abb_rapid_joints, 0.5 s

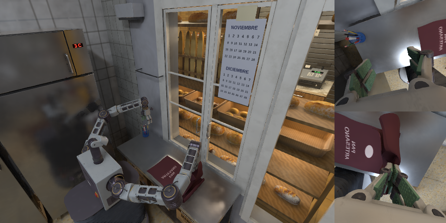R joints 123 65 -113 90 -76 97 24, 576 -432 873, 0 0 -100, 0 -100 0, 3. L joints 124 35 -112 67 116 -100 29, 660 269 973, 0 0 -100, 0 -100 0, 90. Torso joints 89. Camera -208 -1002 1944, 59 64 -50, 72 -69 -4
T_ROB_R: MoveAbsJ [122.9,64.6,-112.6,90.0,-76.4,97.2,23.8], vmax, fine, tool0;
T_ROB_R: g_MoveTo 2.6;
T_ROB_L: MoveAbsJ [124.4,35.1,-112.0,67.3,115.8,-99.8,29.2], vmax, fine, tool0;
T_ROB_L: g_MoveTo 90.4;
Set_torso [88.6];

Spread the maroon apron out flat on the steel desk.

T_ROB_R: MoveAbsJ [126.2,64.0,-113.6,85.7,-75.4,100.3,23.8], vmax, fine, tool0;
T_ROB_R: g_MoveTo 4.8;
